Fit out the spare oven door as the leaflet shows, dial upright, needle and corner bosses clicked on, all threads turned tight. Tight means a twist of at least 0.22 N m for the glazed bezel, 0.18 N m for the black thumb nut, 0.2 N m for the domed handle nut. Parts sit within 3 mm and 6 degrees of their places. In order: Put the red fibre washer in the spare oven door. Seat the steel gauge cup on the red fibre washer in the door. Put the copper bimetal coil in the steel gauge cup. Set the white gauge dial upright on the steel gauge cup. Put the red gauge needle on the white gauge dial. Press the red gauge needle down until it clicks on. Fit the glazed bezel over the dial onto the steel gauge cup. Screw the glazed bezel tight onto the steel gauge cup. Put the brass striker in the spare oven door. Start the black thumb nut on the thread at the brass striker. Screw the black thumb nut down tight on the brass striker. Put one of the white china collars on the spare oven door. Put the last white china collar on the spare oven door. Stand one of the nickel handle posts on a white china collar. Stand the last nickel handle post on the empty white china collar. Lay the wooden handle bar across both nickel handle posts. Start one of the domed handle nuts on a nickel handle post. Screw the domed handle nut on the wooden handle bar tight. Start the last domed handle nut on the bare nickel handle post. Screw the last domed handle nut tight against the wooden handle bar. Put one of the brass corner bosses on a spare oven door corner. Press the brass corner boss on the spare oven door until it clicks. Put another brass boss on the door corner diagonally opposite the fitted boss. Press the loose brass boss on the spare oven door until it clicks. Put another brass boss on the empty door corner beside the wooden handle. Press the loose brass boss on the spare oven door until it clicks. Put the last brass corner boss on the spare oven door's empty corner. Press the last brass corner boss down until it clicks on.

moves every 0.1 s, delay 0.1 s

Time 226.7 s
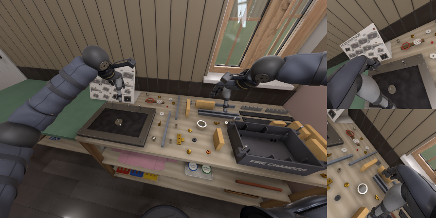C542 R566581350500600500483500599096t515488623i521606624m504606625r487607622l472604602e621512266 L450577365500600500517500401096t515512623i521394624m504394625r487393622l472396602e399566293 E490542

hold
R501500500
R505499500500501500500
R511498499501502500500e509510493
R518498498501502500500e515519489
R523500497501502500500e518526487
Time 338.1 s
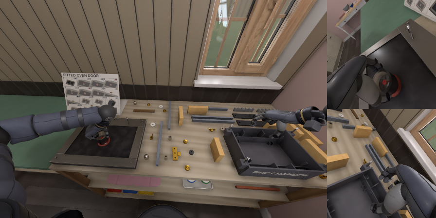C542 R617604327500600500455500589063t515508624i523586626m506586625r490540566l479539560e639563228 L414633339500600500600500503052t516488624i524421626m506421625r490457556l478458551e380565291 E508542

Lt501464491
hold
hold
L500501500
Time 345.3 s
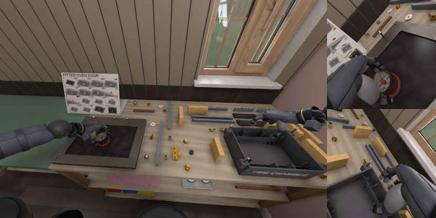C542 R617604327500600500455500589063t515508624i523586626m506586625r490540566l479539560e639563228 L414635339500600500464500407068t515495624i524412626m506412626r490459566l479461560e364556255 E508542

L499500501501464500500
L499500501501459500500
L500500500500453500500e507508533
L500499500500448500500
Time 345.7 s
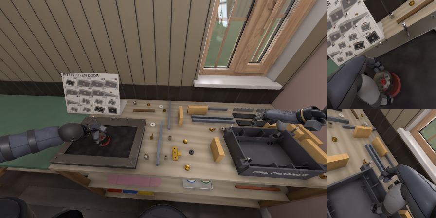C542 R617604327500600500455500589063t515508624i523586626m506586625r490540566l479539560e639563228 L414635339500600500525500403068t515495624i524412626m506412626r490459566l479461560e365558260 E508542

L499499501500447500500e517510548
L499501500499447500500
L499500500499447501500
L500500498499447501500e524508542
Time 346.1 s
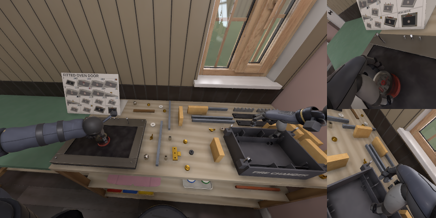C542 R617604327500600500455500589063t515508624i523586626m506586625r490540566l479539560e639563228 L413635339501600501586500448068t515495624i524412626m506412626r490459566l479461560e371562277 E508542

L501500498499447500500
L501500499499458500500
L501501499499479500500
hold
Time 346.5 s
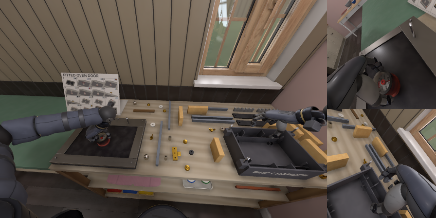C542 R617604327500600500455500589063t515508624i523586626m506586625r490540566l479539560e639563228 L413635338500600501599500512068t515495625i524412626m506412626r490459566l479461560e380566291 E508542

hold
hold
hold
Lt500495500i500504500m500505500
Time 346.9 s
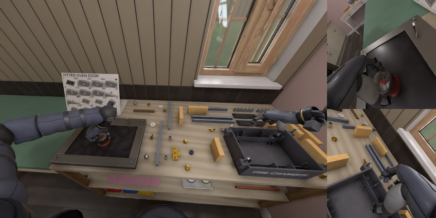C542 R617604327500600500455500589063t515508624i523586626m506586625r490540566l479539560e639563228 L413635338500600501599500513068t515495624i524412626m506412626r490459566l479461560e381566292 E508542

hold
Lm500505500
Lt499496500i500504500m500505500
Lt499496500i500504500m500505500
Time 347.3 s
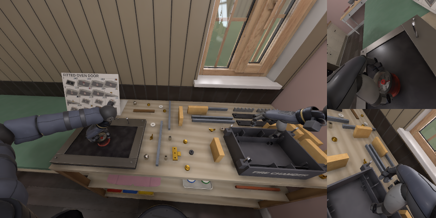C542 R617604327500600500455500589063t515508624i523586626m506586625r490540566l479539560e639563228 L414635338500600500599500513060t516491625i524416626m506417626r490459566l479461560e381566292 E508542

Lt500501500i500504500m500505500
Li500505500m500500499
Lt500501500i500505500
Lt500499500i500501500m500501500
Lt500491499i499504499m500505499r500500499l500500499
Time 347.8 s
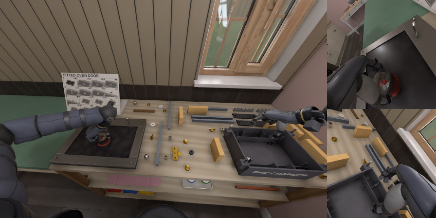C542 R617604327500600500455500589063t515508624i523586626m506586625r490540566l479539560e639563228 L413635338500600500599500513056t515491624i524420626m506420625r490459566l479461560e381566292 E508542

Lt501483499i499507499m500509499r500500497l500500497
Lt501479498i499511499m500511498
L500500500500511500500i499511499r500500497l501500497
L499500501500532500500t501479497i499512498m500512497r500500497l501499498
L500500501500547500500l501499498
